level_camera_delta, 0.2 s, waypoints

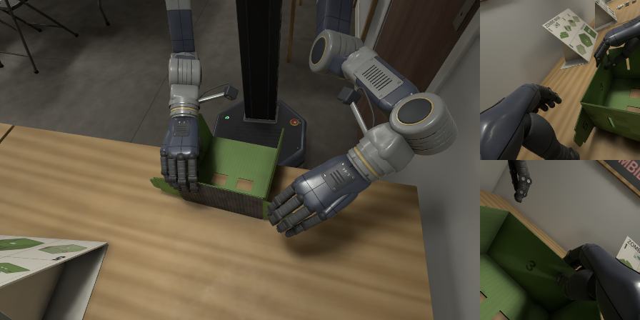R -136 521 294, 0 88 -48, -1 -48 -88, 0, tips 17 59 117, 20 74 124, 4 67 125, -13 65 121, -27 68 109. L 66 474 214, -31 95 3, 83 26 50, 84, tips 14 3 125, 21 -96 125, 4 -97 125, -12 -96 121, -27 -96 107. Base. Camera 601, -6 83 55, 100 7 0

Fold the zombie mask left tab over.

R500513499501500500500t502514492i500485497m501491497r501499500l500500500 L499502499500500500499t500499500i500501500r500500500l500498499 B500500500
